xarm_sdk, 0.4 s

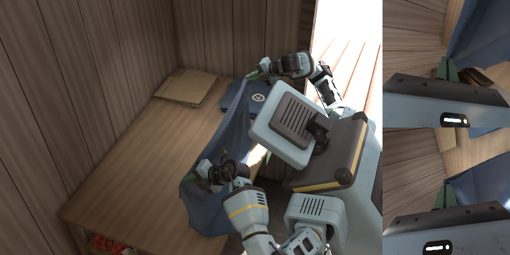R 529 -288 329, 85 1 -53, -53 0 -85, 4. L 522 333 325, 84 1 -54, -54 -1 -84, 3. Base. Camera 27 1123 1402, 37 -64 -67, -90 -44 -8
right.set_servo_cartesian([529.0, -288.4, 328.8, -121.9, 0.2, -89.5])
right.set_gripper_position(27)
left.set_servo_cartesian([522.0, 332.7, 325.1, -122.5, -0.1, -89.4])
left.set_gripper_position(26)
base.move(0.0, 0.0, 0.0)

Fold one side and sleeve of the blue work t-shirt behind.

right.set_servo_cartesian([568.3, -288.4, 292.3, -129.9, -0.2, -90.0])
right.set_gripper_position(12)
left.set_servo_cartesian([560.8, 333.5, 289.6, -130.1, 0.0, -89.4])
left.set_gripper_position(6)
base.move(0.1, 0.0, 0.0)
